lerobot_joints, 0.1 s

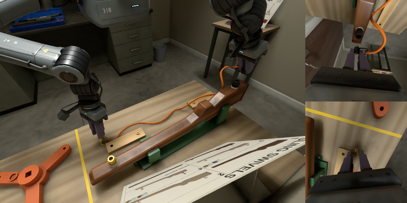R joints 79 53 -104 114 -75 -26 35, 413 -295 67, 14 -14 -98, -90 -44 -6, 23. L joints 119 4 -147 80 -72 26 -120, 569 267 244, 0 50 -87, -100 0 0, 15. Torso joints 589. Camera 813 -254 528, -65 33 -68, 50 87 -5
{"right_j1.pos": 79.3, "right_j2.pos": 53.4, "right_j3.pos": -104.3, "right_j4.pos": 114.2, "right_j5.pos": -74.6, "right_j6.pos": -26.0, "right_j7.pos": 34.7, "right_grip.pos": 25, "left_j1.pos": 118.9, "left_j2.pos": 4.5, "left_j3.pos": -146.8, "left_j4.pos": 79.9, "left_j5.pos": -72.4, "left_j6.pos": 25.7, "left_j7.pos": -119.5, "left_grip.pos": 16, "t1.pos": 589.5}

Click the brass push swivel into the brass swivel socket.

{"right_j1.pos": 87.9, "right_j2.pos": 45.6, "right_j3.pos": -114.8, "right_j4.pos": 108.1, "right_j5.pos": -74.7, "right_j6.pos": -15.8, "right_j7.pos": 23.6, "right_grip.pos": 25, "left_j1.pos": 118.8, "left_j2.pos": 4.5, "left_j3.pos": -146.8, "left_j4.pos": 80.0, "left_j5.pos": -72.4, "left_j6.pos": 25.6, "left_j7.pos": -119.5, "left_grip.pos": 0, "t1.pos": 590.2}
